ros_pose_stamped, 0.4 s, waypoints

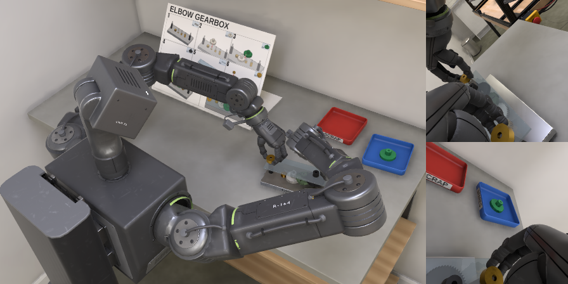R 516 -254 922, -1 0 -100, 90 -43 -1, 18, tips 14 24 104, 20 55 106, 5 55 106, -8 34 51, -17 33 46. L 473 -88 921, 0 1 -100, -8 100 1, 18, tips 13 -24 104, 21 -55 105, 4 -55 104, -8 -34 52, -17 -34 46. Base. Camera -303 -671 1909, 51 52 -69, 66 -75 -8
right_pose: {position: {x: 0.5160, y: -0.2545, z: 0.9221}, orientation: {x: -0.846, y: -0.533, z: 0.003, w: 0.004}}
right_gripper: {position: 0.0184}
right_thumb: {thumb_x: 0.0138, thumb_y: 0.0240, thumb_z: 0.1041}
right_index: {index_x: 0.0197, index_y: 0.0549, index_z: 0.1055}
right_middle: {middle_x: 0.0046, middle_y: 0.0551, middle_z: 0.1057}
right_ring: {ring_x: -0.0081, ring_y: 0.0336, ring_z: 0.0506}
right_little: {little_x: -0.0174, little_y: 0.0326, little_z: 0.0458}
left_pose: {position: {x: 0.4728, y: -0.0883, z: 0.9212}, orientation: {x: -0.042, y: 0.999, z: 0.007, w: 0.000}}
left_gripper: {position: 0.0178}
left_thumb: {thumb_x: 0.0132, thumb_y: -0.0243, thumb_z: 0.1041}
left_index: {index_x: 0.0207, index_y: -0.0546, index_z: 0.1049}
left_middle: {middle_x: 0.0045, middle_y: -0.0547, middle_z: 0.1045}
left_ring: {ring_x: -0.0082, ring_y: -0.0340, ring_z: 0.0519}
left_little: {little_x: -0.0175, little_y: -0.0339, little_z: 0.0464}
base: {forward: 0.0000, left: 0.0000, turn_left: 0.000}

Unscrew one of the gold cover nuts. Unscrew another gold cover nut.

right_pose: {position: {x: 0.5145, y: -0.2558, z: 0.9221}, orientation: {x: -0.539, y: -0.842, z: 0.002, w: 0.005}}
right_gripper: {position: 0.0037}
right_thumb: {thumb_x: 0.0147, thumb_y: 0.0425, thumb_z: 0.0976}
right_index: {index_x: 0.0187, index_y: 0.0433, index_z: 0.1015}
right_middle: {middle_x: 0.0047, middle_y: 0.0449, middle_z: 0.1016}
right_ring: {ring_x: -0.0081, ring_y: 0.0341, ring_z: 0.0485}
right_little: {little_x: -0.0175, little_y: 0.0336, little_z: 0.0435}
left_pose: {position: {x: 0.4721, y: -0.0889, z: 0.9225}, orientation: {x: -0.456, y: 0.890, z: 0.003, w: -0.001}}
left_gripper: {position: 0.0027}
left_thumb: {thumb_x: 0.0149, thumb_y: -0.0438, thumb_z: 0.0972}
left_index: {index_x: 0.0188, index_y: -0.0448, index_z: 0.1020}
left_middle: {middle_x: 0.0044, middle_y: -0.0460, middle_z: 0.1011}
left_ring: {ring_x: -0.0082, ring_y: -0.0340, ring_z: 0.0495}
left_little: {little_x: -0.0177, little_y: -0.0338, little_z: 0.0434}
base: {forward: 0.0003, left: 0.0000, turn_left: 0.000}
